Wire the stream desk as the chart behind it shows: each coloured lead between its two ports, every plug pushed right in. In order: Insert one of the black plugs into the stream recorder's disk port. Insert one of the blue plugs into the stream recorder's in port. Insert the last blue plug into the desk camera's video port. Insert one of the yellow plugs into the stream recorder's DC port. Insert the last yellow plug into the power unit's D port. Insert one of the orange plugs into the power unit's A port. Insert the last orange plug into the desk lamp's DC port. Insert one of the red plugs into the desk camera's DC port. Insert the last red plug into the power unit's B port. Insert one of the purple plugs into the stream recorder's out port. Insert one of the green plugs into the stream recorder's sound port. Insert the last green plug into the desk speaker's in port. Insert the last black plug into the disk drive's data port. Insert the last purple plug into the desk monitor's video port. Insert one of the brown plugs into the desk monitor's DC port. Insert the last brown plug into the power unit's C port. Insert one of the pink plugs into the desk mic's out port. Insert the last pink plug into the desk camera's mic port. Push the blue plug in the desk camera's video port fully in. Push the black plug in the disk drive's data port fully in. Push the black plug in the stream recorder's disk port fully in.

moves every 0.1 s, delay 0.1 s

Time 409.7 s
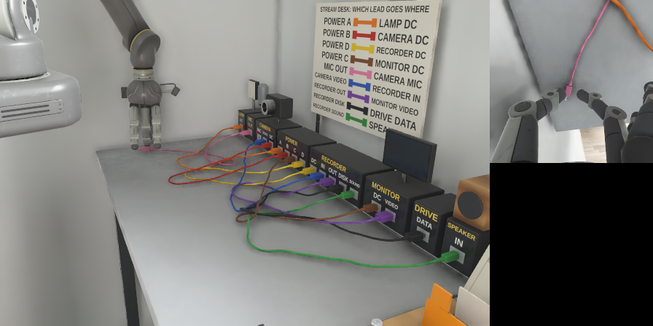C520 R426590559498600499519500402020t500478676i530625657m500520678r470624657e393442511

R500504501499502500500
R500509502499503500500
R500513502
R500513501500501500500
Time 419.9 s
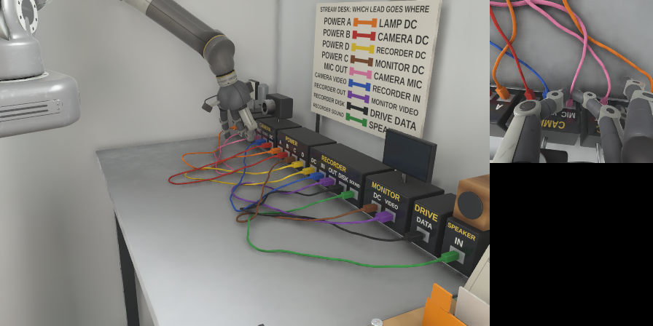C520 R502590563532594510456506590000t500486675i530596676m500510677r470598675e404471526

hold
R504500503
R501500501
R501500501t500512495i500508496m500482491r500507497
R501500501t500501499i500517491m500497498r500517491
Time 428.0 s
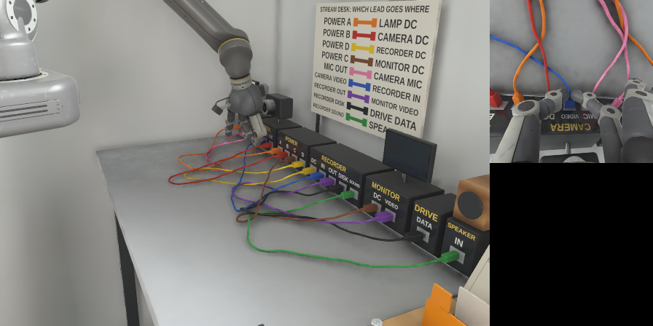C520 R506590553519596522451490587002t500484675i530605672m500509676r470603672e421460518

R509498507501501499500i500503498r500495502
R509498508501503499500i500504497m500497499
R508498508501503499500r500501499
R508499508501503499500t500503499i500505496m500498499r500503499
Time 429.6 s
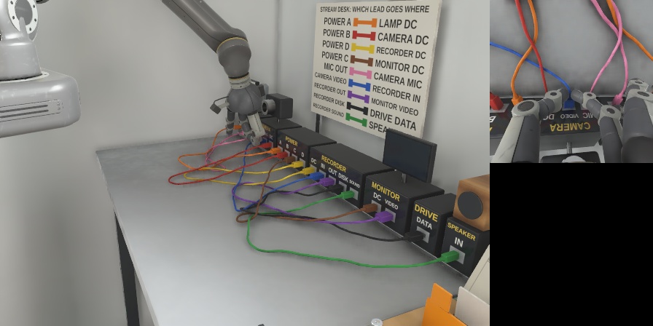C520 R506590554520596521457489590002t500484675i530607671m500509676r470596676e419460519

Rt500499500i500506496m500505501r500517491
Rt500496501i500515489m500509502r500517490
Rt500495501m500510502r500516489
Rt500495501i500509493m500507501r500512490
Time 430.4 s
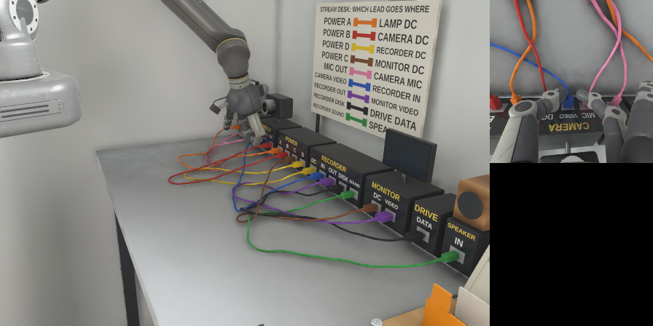C520 R506590554521595521456489589019t500477676i530620661m500519678r470624657e419460519

R495492497i500505496
R489489494t500500499
R484488491t500499499m500503500
R482488491
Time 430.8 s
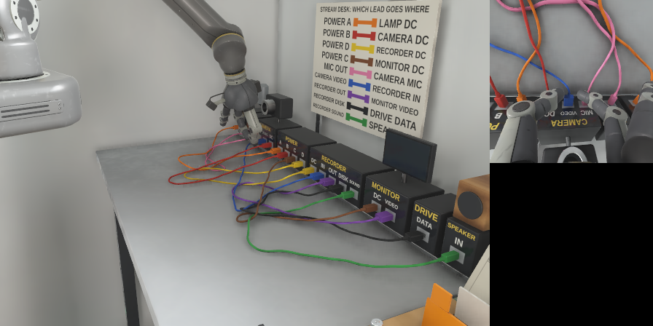C520 R501586552521595522456489589023t500475676i530624657m500521678r470625657e415454517

R482490490t500499500
R488495494
hold
R500501500499500500500
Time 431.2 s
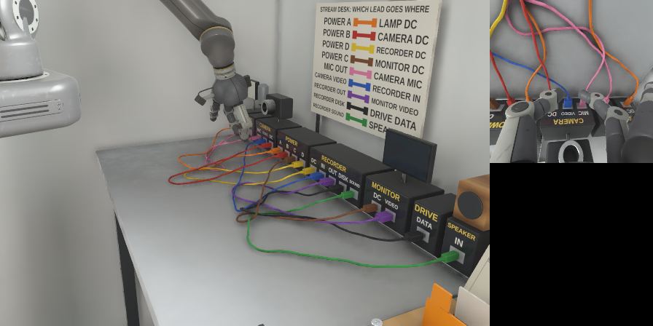C520 R496583549521595522456489589026t500474676i530625657m500523678r470625657e412450515

hold
R500499499
R503499493
R506498484
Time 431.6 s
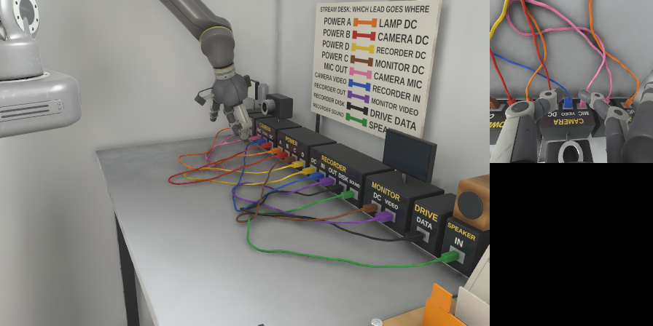C520 R496583549521595521456490589026t500474676i530625657m500524678r470625657e411450515

R509497471501500500500
R512495461
R515495456
R516495455500499501500t500502500m500498500
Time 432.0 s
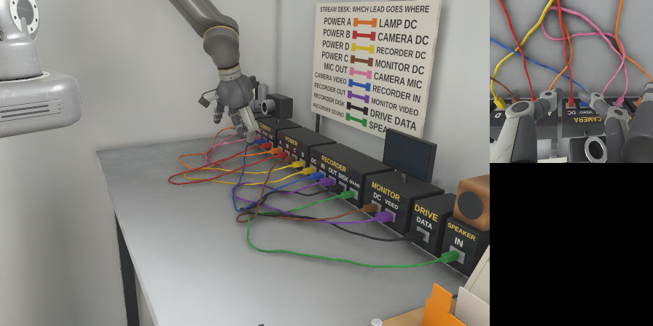C520 R502581532521595522456489589026t500474676i530625657m500524678r470625657e419444509

R515495454t500504499i500498502m500494498r500499501e520490486
R516494452501500500500t500502500i500499500m500498500r500501500e520491486
R516494451501500500500t500505499i500498502m500492498r500498502e522492484
R517494450t500499501i500500499m500502501r500501500e523494483
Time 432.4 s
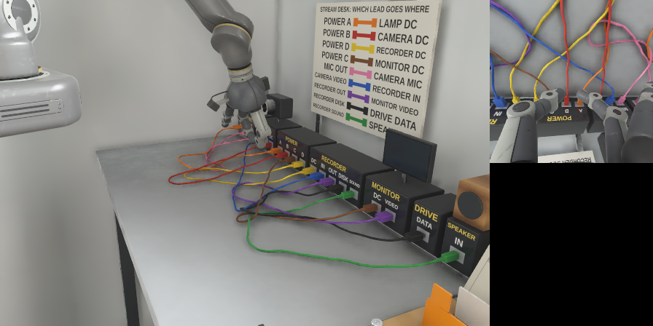C520 R508579514521595523455488589021t500476675i530623658m500520677r470625657e426441504

R517495450500499501500t500500501i500504496m500502501e524496483
R518495449i500504497e525498483
R520495448501500500500i500505496e527499482
R521496447501500500500i500503497e528501481
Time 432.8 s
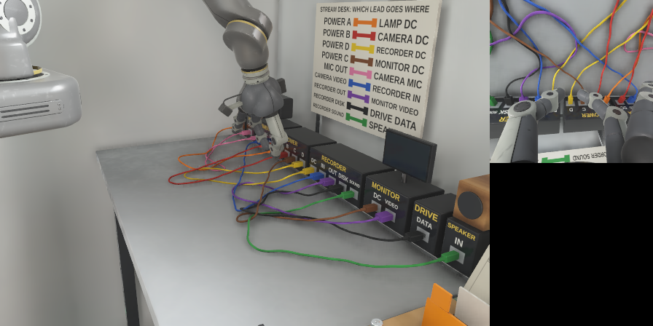C520 R517576488520595525454487588021t500477676i530624658m500521678r470624658e440438494

R522497447e530504480
R523498447500499500500e531507479
R526499447501499500500i500503498e533510477
R528501447
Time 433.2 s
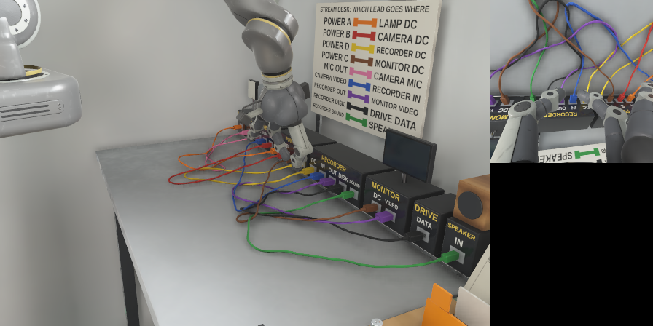C520 R528575464519595526453486587022t500477676i530623659m500521678r470624658e454441484

R530503449500500501500i500502498
R531504450500499501500
R531504451501499500500
R530503452
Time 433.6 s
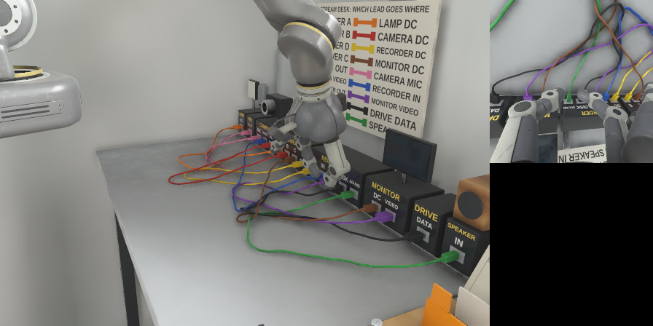C520 R540576444517595527452485586022t500477676i530625657m500521678r470624658e466447475

R528503454
R527503456
R526503458501499500500e522521470
R526504461
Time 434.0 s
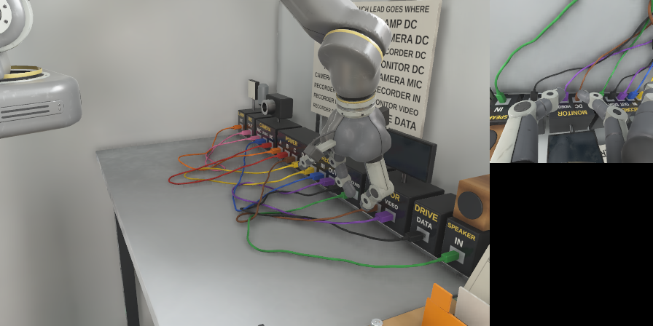C520 R552578424517595528452484586022t500477676i530625657m500521678r470624658e478455460

R525509468
R522513476
R516512486
R510508495
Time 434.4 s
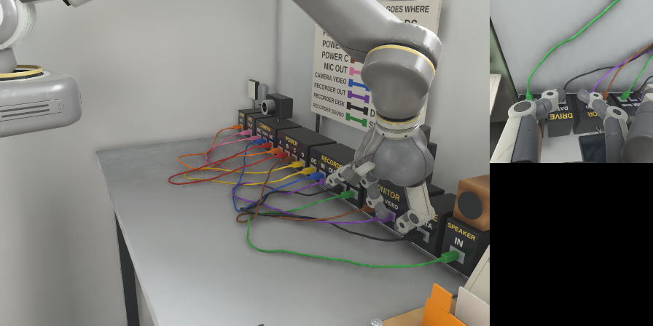C520 R563583410516594529451482585022t500477676i530625657m500521678r470624658e487468446

R504503499
hold
R500500500
hold
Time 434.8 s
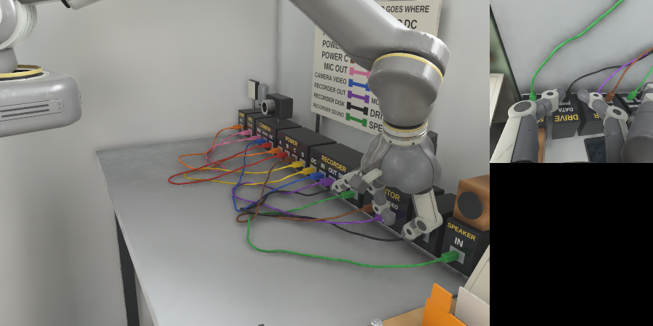C520 R564584410517594528451483586022t500477676i530625657m500521678r470624658e488469445

R500501501
R502504502
R504508503
R505511502501500499500
R504512502
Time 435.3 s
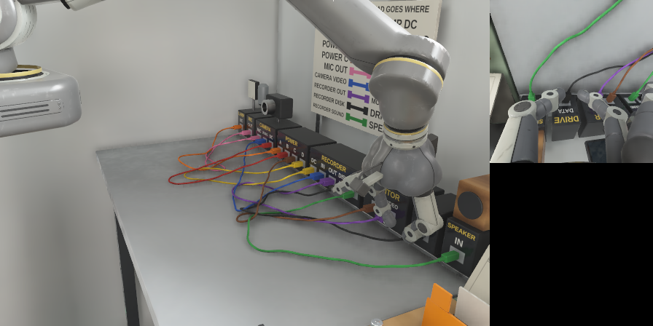C520 R566586411517594529451483586022t500477676i530625657m500521678r470624658e489471445

R502510501
R501508501t500505500m500496500r500501499
R501504500t500506500m500495500
R502501500m500495500
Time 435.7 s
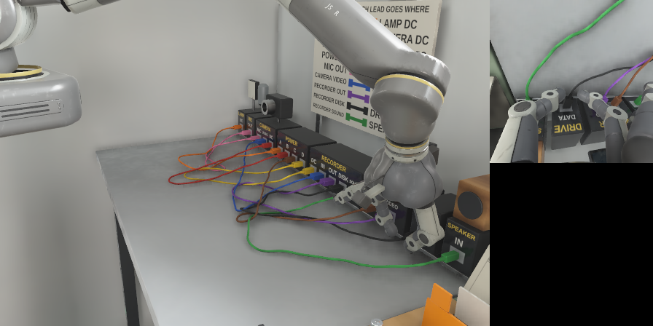C520 R567591411518594529451483585019t500478676i530625657m500520678r470624658e489474444

R502499500t500502500m500498500
R502499500t500506498i500498502m500492497r500500499
R504498500t500502500i500500499m500497500r500502498
R504499500t500506498i500498502m500492497r500501499
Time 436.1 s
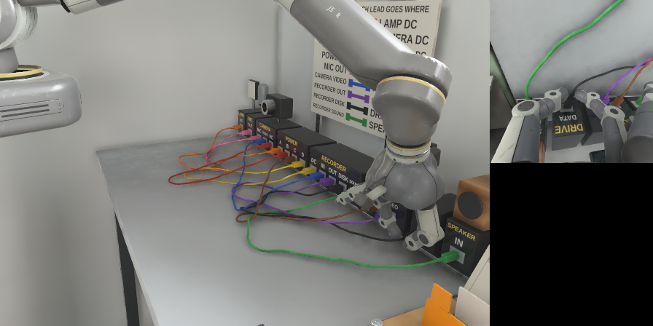C520 R568590411518594529451483585011t500482676i530624657m500516678r470623659e489474444

R505499501t500509496i500493505m500487495r500498502
R506499502t500510496i500492506m500486494r500493505
R506499503t500509497i500492506m500487495r500491507
R507500504t500508497i500492506m500488495r500492506
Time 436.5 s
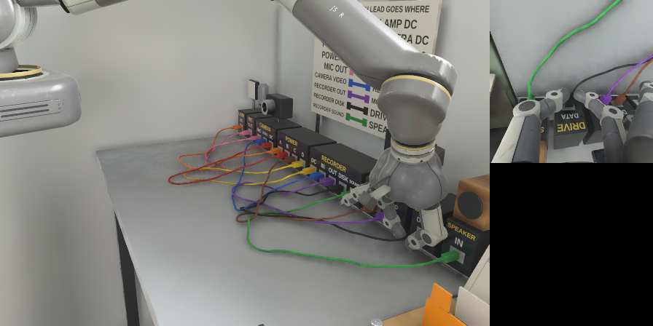C520 R569590411518594529451483586005t500485675i530617663m500514677r470616665e490475443

R507500505i500492505r500496502
R507499505i500492505m500489496r500499501
Rt500507497i500492505
Ri500492505r500502498
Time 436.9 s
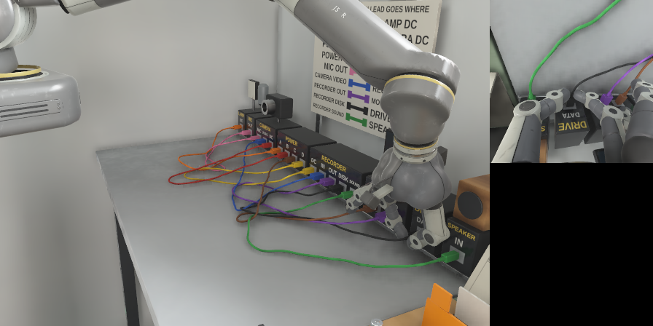C520 R570590411517594529451483586005t500485675i530609668m500514677r470606672e490476443

Rt500506498i500492504
R506500506i500491504
Ri500492504
hold
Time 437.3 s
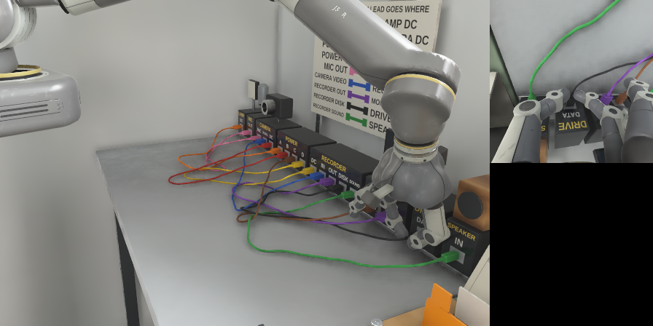C520 R570590411517594529451483586005t500485675i530599673m500514677r470603674e490476443

R503500504m500490497
R500500503t500506498i500499501r500506497
Rt500503499i500508496m500494498
Rt500496500i500520489m500502500r500511492
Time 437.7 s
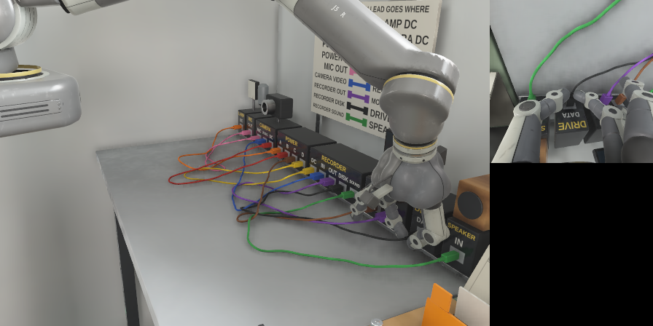C520 R569590411518594529451483586005t500485676i530595676m500513677r470604673e490475443

Rt500492500i500519489m500508501r500515489
Rt500492500i500516490m500509501
Rt500493500i500515489m500509501r500512490
Rt500495500m500504500r500507494
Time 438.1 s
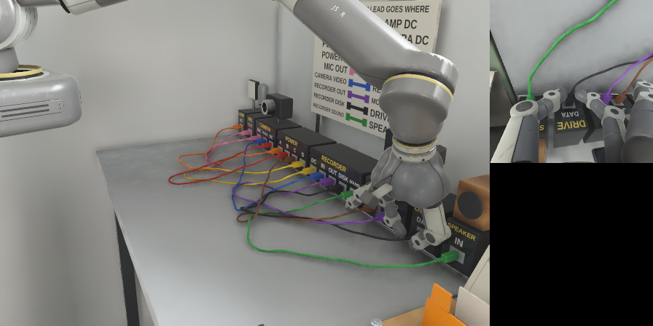C520 R570590411518594529451483586017t500479676i530614666m500519678r470617663e490475443

R499500500t500499500m500501500
Rm500499500
R498498499
R496495497t500501500
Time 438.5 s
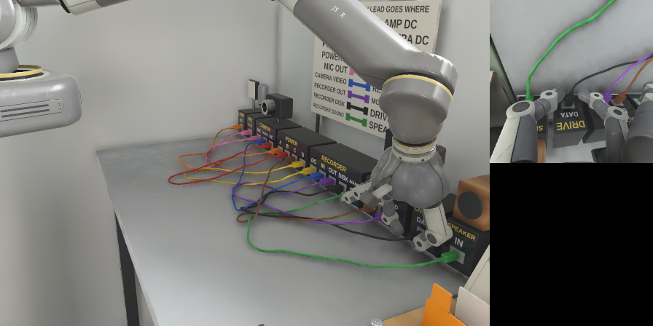C520 R570590412518594529451483585023t500475676i530624657m500522678r470625657e490475443

R491490494
R485486491t500498500m500502500
R476484492499500501500
R468482495t500496500m500504500
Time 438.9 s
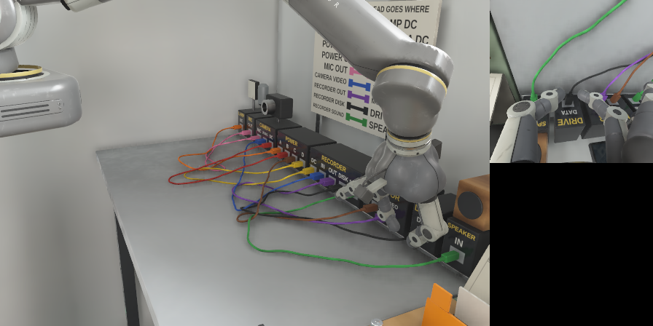C520 R564585408518594529451483586024t500475676i530624657m500522678r470624657e487468445

R464479505497501501500
R462478514496502501500t500496500m500504500
R462477520496502501500
R461476521495502502500t500497500m500503500e472471535
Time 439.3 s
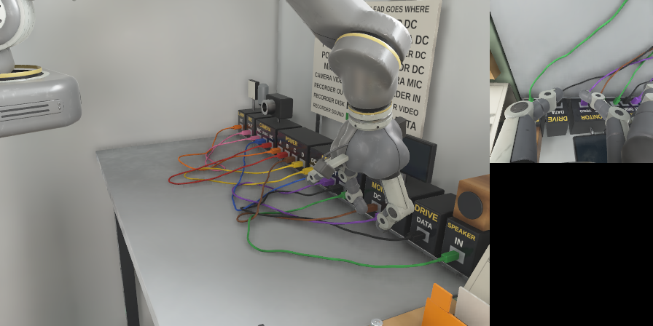C520 R548576412519595524453487587031t500472676i530624657m500526678r470624657e478453456

R461476520495502502500e469472535
R461477521495502502500t500497500m500503500e466472531
R460476521496502502500t500497500e463473529
R460476520496502502500t500496500m500503500e460474527
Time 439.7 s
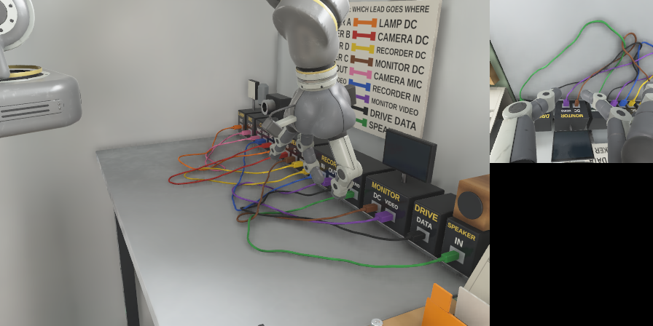C520 R531565421518597517456493590037t500469676i530624657m500529678r470624657e462440471

R461477520495502502500t500496500m500503500
R464478519495502502500
R472483515497501502500
R482489510498501502500
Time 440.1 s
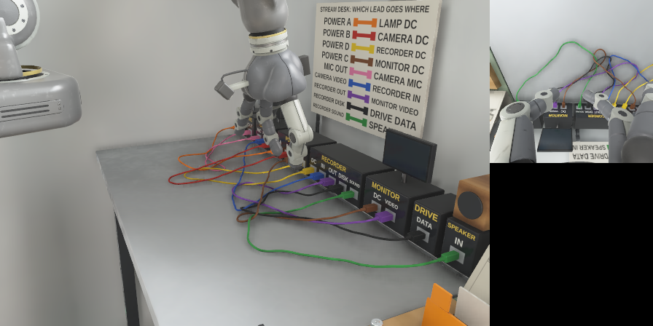C520 R515556428517598511459497591043t500465676i530624657m500532678r470624657e448431478

R493495504
R499499501
hold
hold
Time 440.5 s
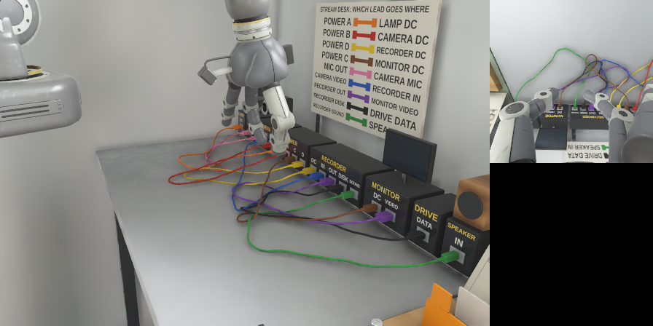C520 R510553431516598509460498592045t500465676i530624657m500533678r470624657e441428481

R502502503m500499500
R505505506501499500500t500503499i500499501m500494498r500499501
R510509511502499500500t500502500i500500499m500499500r500500499
R514513515502499499500t500504499i500499501m500495498r500499500
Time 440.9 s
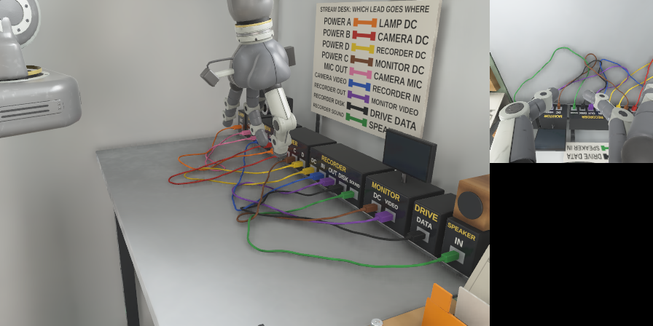C520 R512555432516598510459497591041t500465676i530624657m500530678r470624657e444430481

R517516519503498499500t500502500i500501499m500500501r500500499
R519517522503498499500t500503499i500499501m500494499r500502498
R521520524504498498500t500509498i500494505m500486497r500501499
R523522525504497498500t500504500i500501500m500496500r500505495
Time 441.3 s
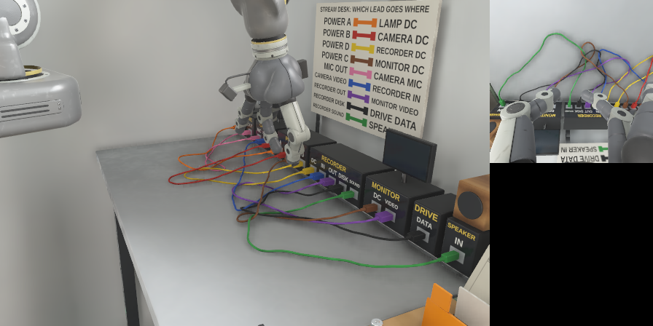C520 R519561440516598514457494590037t500468675i530624657m500528678r470619662e448434482

R525523527504497498500t500503501m500500501
R525524529505498498500t500502501m500502502e519521504
R525523528505498499500t500503501
R524523525504497499500t500504501
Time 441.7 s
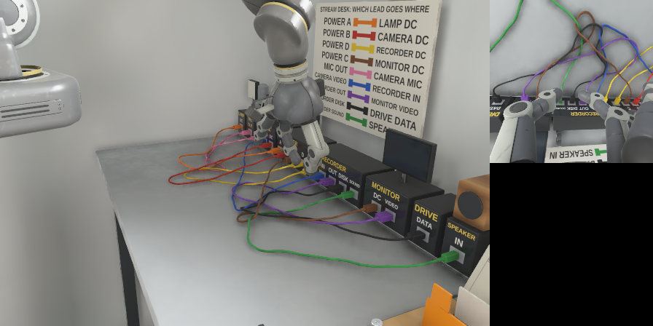C520 R531573454517596521453489588027t500473675i530624657m500523678r470619662e458445484

R521523520503498498500t500503499i500499501m500494498r500505495
R518521516t500502500i500501500m500499500r500506495
R513515510501500499500t500505498i500498501m500493498r500505496
R507508505t500499500i500500499m500502501r500506495
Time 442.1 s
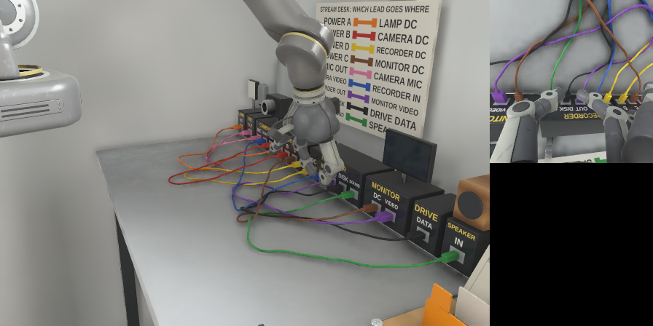C520 R539582462518595525451487586020t500476675i530624657m500519677r470619662e463452484

R503503501t500500501
Ri500503497
Ri500503497
Ri500503497
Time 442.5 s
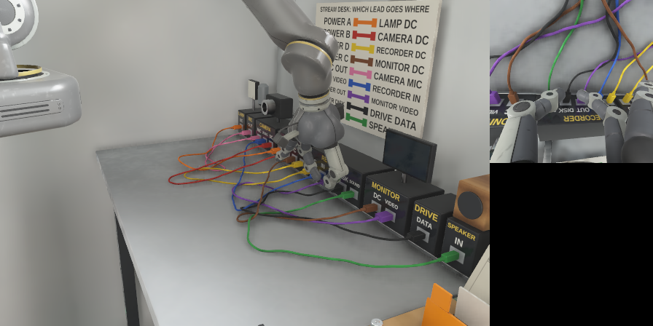C520 R541584464518595525451486586021t500476676i530619662m500521678r470624658e465454484

R500501500
R502504501i500506495
R504508502501500499500
R504510501
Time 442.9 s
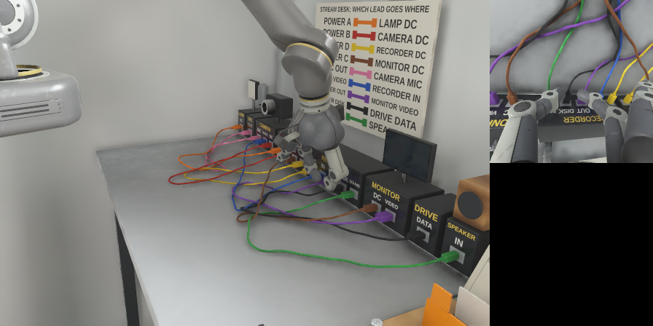C520 R542586464519595526451486586021t500476676i530621660m500521678r470624658e466455484

R502510501
R501509501
R502507501t500505500m500497501
Rt500506500m500496501
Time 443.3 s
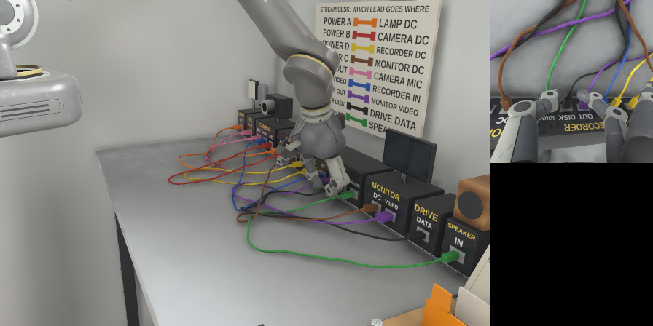C520 R543590465519595526451486586021t500477676i530624657m500521678r470624658e468458484

R501501499m500495500
R502499500t500502499m500498499
R503499501t500506498i500499501m500491497r500499500
R503499501t500502500i500500499m500497500r500501499
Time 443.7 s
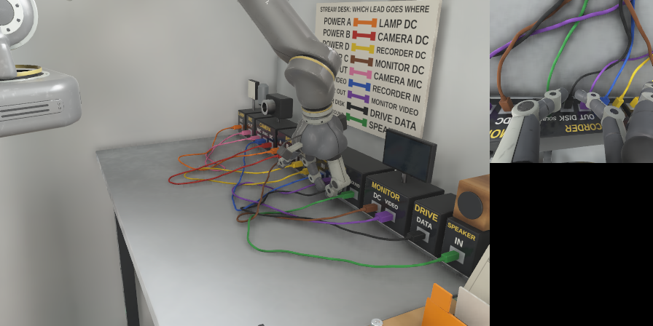C520 R544590465519595526451486586012t500482676i530624657m500517678r470624658e468458484

R504499501t500506498i500499501m500492497r500499500
R505499502t500510496i500495504m500487494r500498502
R506499502t500511496i500493506m500485494r500494505
R507499504i500491507m500487495r500493506
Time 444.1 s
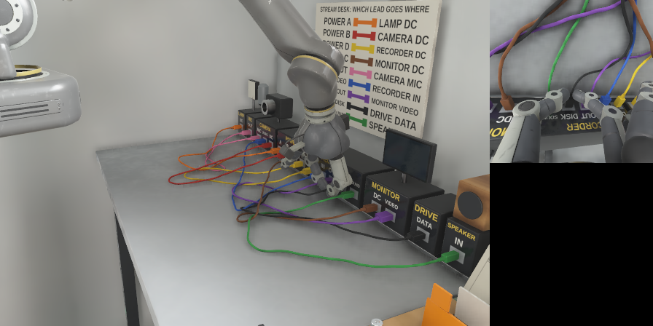C520 R545590464519595526451486586004t500485675i530620661m500512676r470618663e469459483

R507499505t500509497i500492506r500492506
R507500506t500508497i500493505m500489496r500493505
R507500506t500507497i500493505m500490496r500495503
Rt500506498i500493505m500492497r500497502
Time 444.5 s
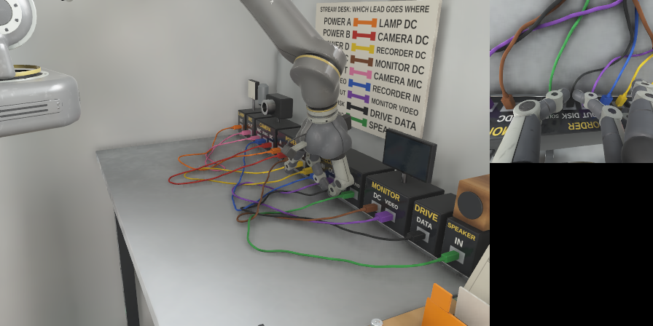C520 R546590464518595526451486586003t500485675i530611668m500512677r470610669e469459483

R507499506t500505498i500495503m500493497r500497502
Ri500499500m500493498r500495503
Ri500501499r500496502
hold
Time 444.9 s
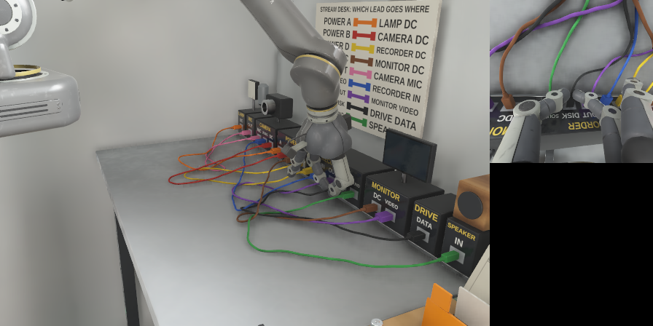C520 R546590464518595526451486586004t500485675i530602674m500512677r470604672e469459483

R503500504r500498501
R500500503r500497501
R499500503t500502499m500497498r500503498
R500500503t500496500i500513491m500504500r500514491
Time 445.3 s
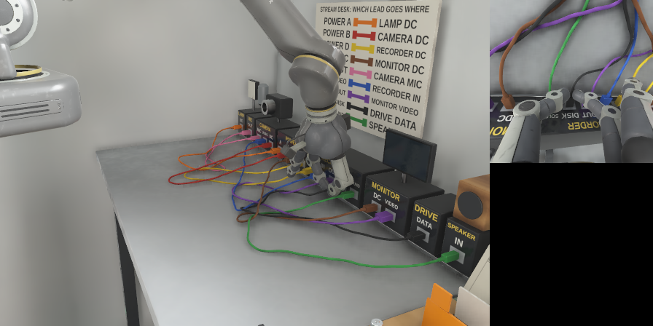C520 R545590464519595526451486586004t500485675i530603674m500512677r470602673e469459483

Rt500493501i500521484m500509501r500516489
Rt500493501m500510502r500515489
Rt500493501i500513490m500507501r500511491
Rt500494501i500508493m500503501
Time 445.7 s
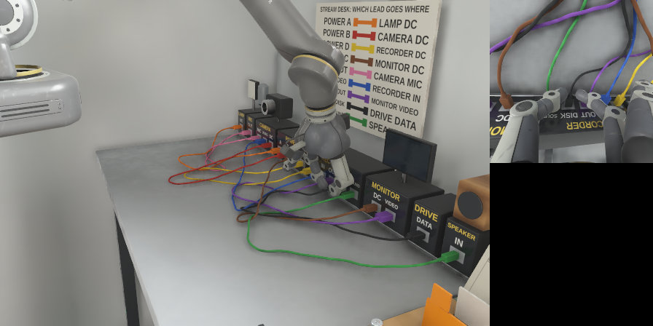C520 R545590465519595526451486586016t500480675i530617664m500520678r470618662e469458483

Rt500495501i500508493
R501500500t500495501i500505496r500502498
R500498499i500505496
R498496497i500501499
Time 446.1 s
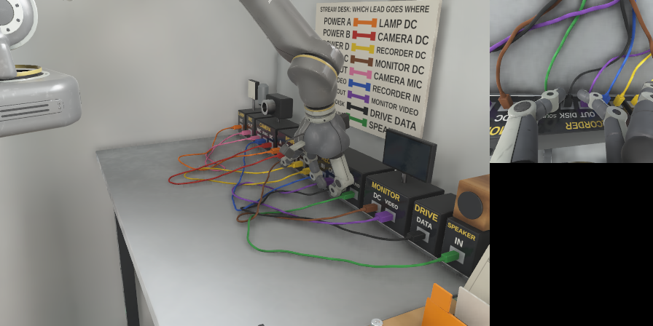C520 R545590465519595526451486586021t500477676i530624657m500521678r470624657e468458483

R493491494
R487487491t500494500m500503499
R479485488t500497500i500502498m500503500e489484500
R473484486t500499500
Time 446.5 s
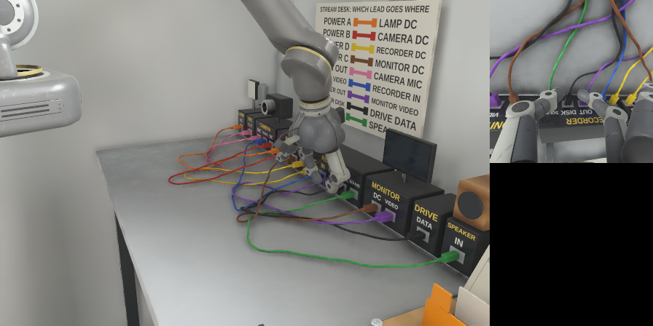C520 R539585461519595526451486586028t500472676i530623659m500523678r470625657e465452483

R469482486t500501500
R466478486499500501500t500497500m500505500
R463476487498501501500m500505500
R462475489497502502500t500497500m500504500
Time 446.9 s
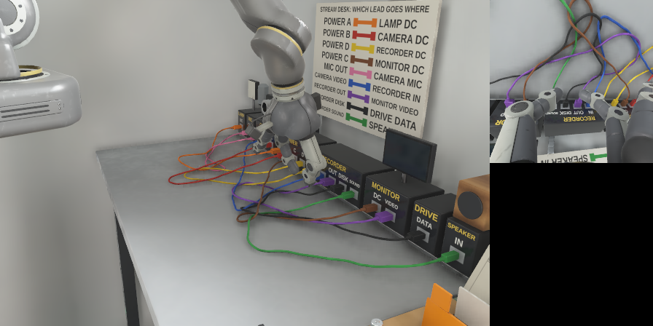C520 R524575455520595525451487587033t500470676i530623659m500527678r470625657e456440482

R461475490496502502500t500492500m500508500e466475505
R461475490495502502500t500497500m500503500
R461475490494503503500t500490500m500511500
R462474490495503503500t500497500m500502500
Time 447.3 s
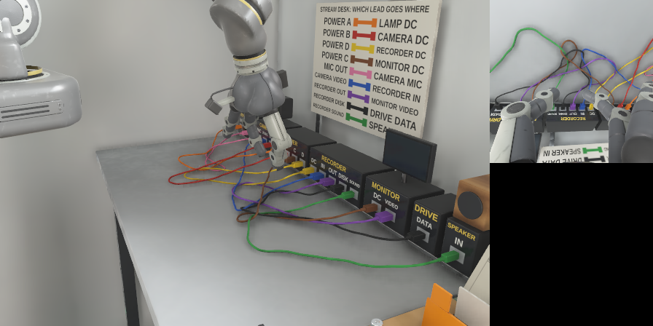C520 R507564450518597518455492589044t500465676i530623659m500533678r470625657e439429483

R463475491495503502500t500490500m500510500
R464477492495503502500t500497500m500502500
R475484495495502502500t500490500m500510500
R488492498496502502500t500488500m500511500
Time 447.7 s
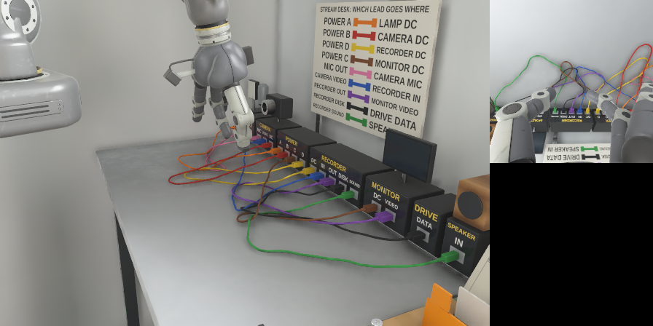C520 R493554447517598512459496591057t500459676i530623659m500539678r470625657e424421481

R497497500498501502500
hold
hold
hold
